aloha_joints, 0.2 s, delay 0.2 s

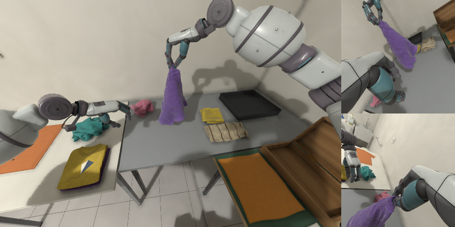R joints 111 50 -64 100 97 -61 -7, 768 -125 1222, 14 20 -97, 55 80 25, 0, tips 22 48 153, 33 66 155, 7 64 154. L joints 79 64 -57 118 90 -42 -17, 657 157 995, 16 -27 -95, -47 82 -31, 40, tips 21 -28 153, 30 -88 155, 6 -88 154. Torso joints 450. Base. Head -10 42. Camera 212 -15 1414, 73 -13 -67, -17 -98 0
[1.387, 1.122, -0.993, 2.065, 1.564, -0.741, -0.290, 0.33, 0.021, -0.028, 0.153, 0.030, -0.088, 0.155, 0.006, -0.088, 0.154, 1.943, 0.881, -1.121, 1.750, 1.686, -1.069, -0.120, 0.00, 0.022, 0.048, 0.153, 0.033, 0.066, 0.155, 0.007, 0.064, 0.154, 0.450, 0.000, 0.000, 0.000, -0.175, 0.734]

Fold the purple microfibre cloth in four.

[1.386, 1.122, -0.993, 2.064, 1.566, -0.739, -0.292, 0.34, 0.021, -0.028, 0.153, 0.030, -0.088, 0.155, 0.006, -0.088, 0.155, 1.932, 0.706, -1.099, 1.402, 1.883, -1.233, -0.584, 0.00, 0.025, 0.084, 0.137, 0.028, 0.043, 0.144, 0.007, 0.054, 0.148, 0.451, 0.000, 0.000, 0.000, -0.176, 0.735]
